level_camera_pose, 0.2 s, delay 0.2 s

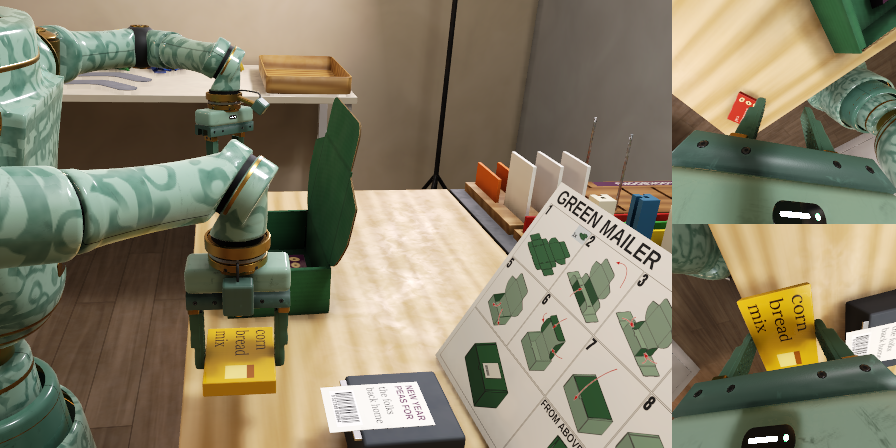R -91 439 645, 1 100 1, 99 -1 12, 79. L -202 420 1261, 2 100 -8, -64 -5 -77, 50. Base. Camera 542, 2 39 92, 100 -4 0
R477610411501600501599499512079 L450605565502600492436495423050 B500500500

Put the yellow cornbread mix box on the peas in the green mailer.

R478606435500600500593500464076
